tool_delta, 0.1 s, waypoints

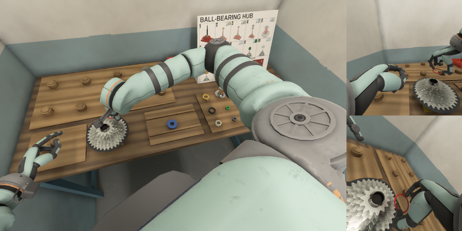R -200 470 299, -5 100 -2, -68 -1 73, 23, tips 13 15 91, 14 63 91, 5 37 54. L -296 442 152, 46 71 53, 61 18 -77, 0, tips 27 -66 80, 24 -92 102, 4 -34 54. Base. Camera 578, 4 84 54, 100 -5 0

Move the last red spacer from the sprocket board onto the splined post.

R545480507500500498485t500506499i501493498m500500500 L500500500501499499500t500500499i500500500m500500500 B500499500
